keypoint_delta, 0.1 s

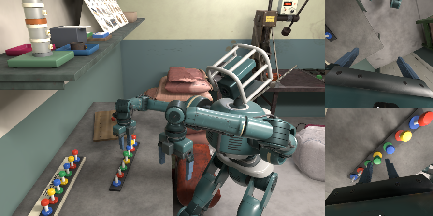R -182 649 1044, -1 100 1, 61 0 79, 37. L 40 520 691, 0 100 0, 70 0 -72, 110. Base. Camera 752, 0 40 92, 100 0 0

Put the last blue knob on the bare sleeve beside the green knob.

R495488543499500501497500503 L500500500 B500500500
